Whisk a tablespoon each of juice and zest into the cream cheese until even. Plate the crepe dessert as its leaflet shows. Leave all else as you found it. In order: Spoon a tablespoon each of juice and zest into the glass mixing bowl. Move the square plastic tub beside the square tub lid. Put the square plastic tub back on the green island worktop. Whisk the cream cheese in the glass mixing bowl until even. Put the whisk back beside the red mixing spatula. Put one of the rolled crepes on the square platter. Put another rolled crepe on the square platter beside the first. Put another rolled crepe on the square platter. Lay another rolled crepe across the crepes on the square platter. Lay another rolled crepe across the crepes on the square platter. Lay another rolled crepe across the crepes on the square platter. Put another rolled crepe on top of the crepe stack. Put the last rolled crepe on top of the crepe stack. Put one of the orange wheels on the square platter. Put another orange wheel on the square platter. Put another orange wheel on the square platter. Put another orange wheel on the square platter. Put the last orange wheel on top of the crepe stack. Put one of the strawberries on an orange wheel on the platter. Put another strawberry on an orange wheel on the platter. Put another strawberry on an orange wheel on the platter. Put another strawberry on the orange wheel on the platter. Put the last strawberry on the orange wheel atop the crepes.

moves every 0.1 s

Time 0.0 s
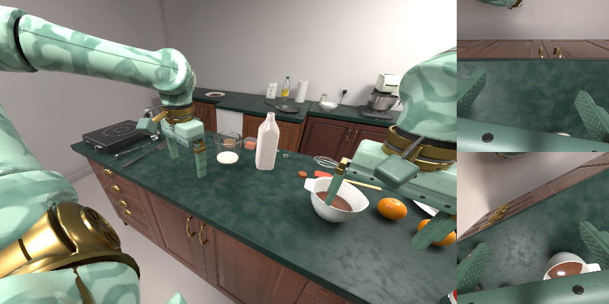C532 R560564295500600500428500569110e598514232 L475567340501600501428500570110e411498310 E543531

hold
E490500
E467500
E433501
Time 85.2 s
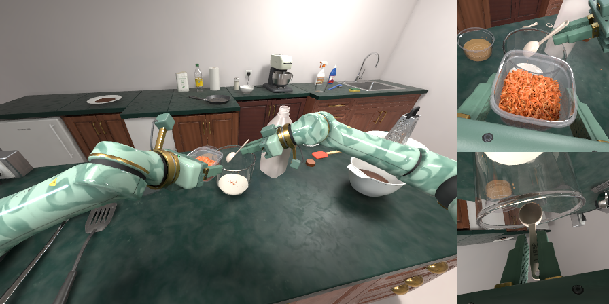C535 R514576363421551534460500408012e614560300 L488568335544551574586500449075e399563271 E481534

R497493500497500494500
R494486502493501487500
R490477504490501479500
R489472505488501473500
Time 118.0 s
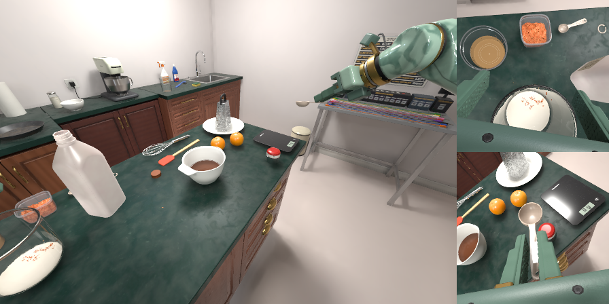C535 R574539378462562569591510541012e627537283 L366566306476587543586499551102e365542216 E481534

R553499530504483499500 L519471470502509502500
R552500529503484499500e489486513 L518471471502509502500
R548500527503485499500 L517473472502509501500
R542498523503488498500 L515477476502508501500
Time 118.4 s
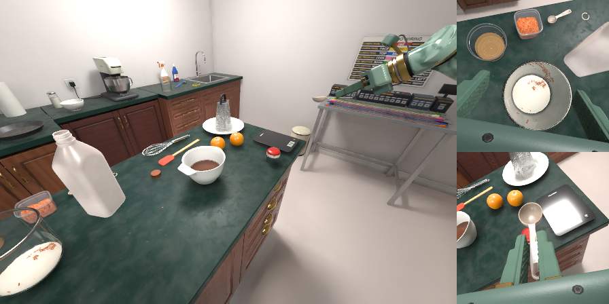C535 R596539389447560560578508562012e622532289 L374555294479584549592500540102e365540205 E481534

R533499519502490498500 L512482481501506501500
R519499511502494499500 L507489489
hold
hold
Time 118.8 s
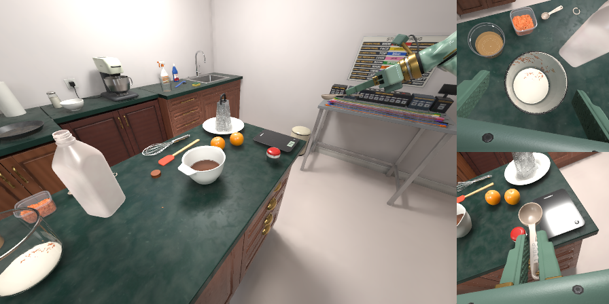C535 R605539394442559556572505569012e615528297 L377550289481584551594500535102e365540202 E481534

hold
R500499500
hold
L500500499501501500500
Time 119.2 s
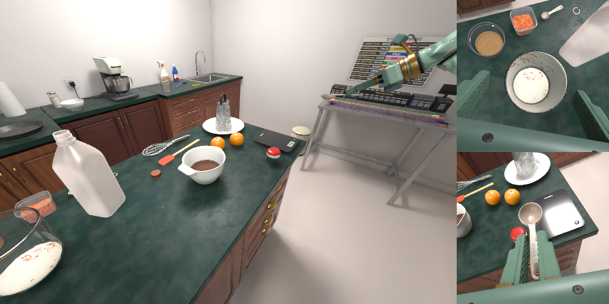C535 R605539395442559556572505569012e614528298 L377550289481584551594500535102e365540202 E481534

hold
L500499499500500500500
hold
R500502500 L500501500
